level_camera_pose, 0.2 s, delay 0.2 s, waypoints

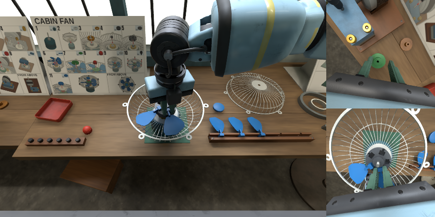R 15 347 267, 0 100 1, 96 0 29, 13. L -686 418 283, -17 97 18, 72 0 69, 44. Base. Head 0 52. Camera 1261, 0 79 62, 100 0 0
R504587317500600501596500529013 L328605321483597518572500569044 B500500500 E500500

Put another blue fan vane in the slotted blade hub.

R504587317501600500596499529000
